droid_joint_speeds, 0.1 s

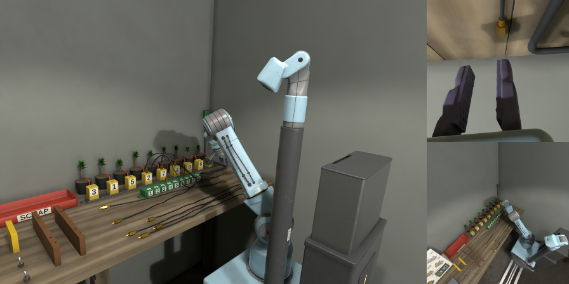R joints -15 36 -53 94 -8 49 34, 559 -271 82, 8 -51 -86, 98 21 -4, 24. Torso joints 327. Base. Camera -342 725 510, 68 -69 -23, -70 -71 5

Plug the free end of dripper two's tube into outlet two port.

[0.21, 0.25, 0.16, -0.14, 0.20, -0.08, 0.07, 0.66, 0.000, 0.000, 0.000, 0.00]
